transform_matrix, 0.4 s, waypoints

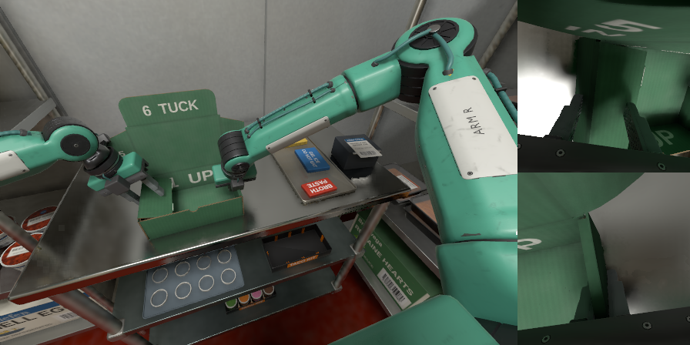R 598 -95 20, 43 0 -90, -1 -100 -1, 10. L 576 130 72, 9 -35 -93, -4 -94 34, 50. Base. Head -18 40. Camera 129 -25 466, 73 -24 -64, -31 -95 0
right matrix: 0.902 -0.009 0.432 0.598 -0.011 -1.000 0.002 -0.095 0.432 -0.006 -0.902 0.020; gripper: 0.010
left matrix: 0.995 -0.043 0.092 0.576 -0.009 -0.938 -0.347 0.130 0.101 0.345 -0.933 0.072; gripper: 0.050
base: 0.000 0.000 0.000
head: -0.313 0.698

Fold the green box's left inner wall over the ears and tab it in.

right matrix: 0.890 -0.013 0.456 0.601 -0.016 -1.000 0.001 -0.096 0.456 -0.008 -0.890 -0.002; gripper: 0.008
left matrix: 0.959 -0.043 0.279 0.592 -0.016 -0.995 -0.098 0.129 0.282 0.090 -0.955 0.052; gripper: 0.037
